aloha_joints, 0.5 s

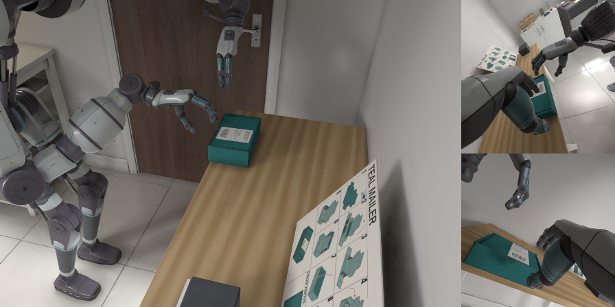R joints 26 8 -51 121 -53 -71 56, 588 87 914, 65 -3 -76, 76 -8 65, 81, tips 21 7 154, 30 108 155, 6 109 155. L joints 128 66 -122 109 -58 46 125, 616 270 1000, 1 1 -100, -18 98 1, 79, tips 21 -8 153, 30 -108 155, 6 -108 155. Torso joints 497. Base. Camera 938 -922 1593, -19 77 -60, 97 25 2
[2.240, 1.148, -2.133, 1.904, -1.011, 0.809, 2.184, 0.67, 0.021, -0.008, 0.153, 0.030, -0.108, 0.155, 0.006, -0.108, 0.155, 0.460, 0.144, -0.894, 2.116, -0.927, -1.240, 0.976, 0.68, 0.021, 0.007, 0.154, 0.030, 0.108, 0.155, 0.006, 0.109, 0.155, 0.497, 0.000, 0.000, 0.000]

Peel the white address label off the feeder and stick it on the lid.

[2.239, 1.148, -2.133, 1.904, -1.011, 0.808, 2.184, 0.67, 0.021, -0.008, 0.153, 0.030, -0.108, 0.155, 0.006, -0.108, 0.155, 0.541, 0.058, -0.890, 1.894, -0.942, -1.168, 1.064, 0.68, 0.021, 0.007, 0.154, 0.030, 0.108, 0.155, 0.006, 0.108, 0.155, 0.497, 0.000, 0.000, 0.000]
